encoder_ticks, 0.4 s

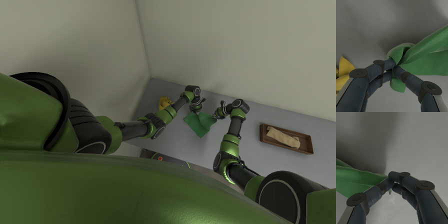R joints 8 9 82 33 -97 67, 539 -235 941, 16 -9 -98, 25 -96 13, 0, tips 0 -5 146, 12 3 146, -12 6 147. L joints -25 22 62 34 -89 70, 538 -48 931, 15 0 -99, -65 -76 -10, 0, tips 0 9 145, 12 -4 147, -12 -4 146. Torso joints 822. Base. Head 18 66. Camera 92 17 1804, 39 13 -91, 30 -95 0
2137,2154,2983,2420,941,2812,0,0,-5,146,12,3,146,-12,6,147,1766,2301,2756,2437,1034,2839,0,0,9,145,12,-4,147,-12,-4,146,822,0,0,2048,2250,2795

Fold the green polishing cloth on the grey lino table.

2128,2128,3095,2417,917,2844,1,0,5,141,12,-2,144,-12,-2,143,1771,2267,2890,2441,1001,2924,0,0,1,142,12,4,144,-12,2,144,822,0,0,2048,2250,2795
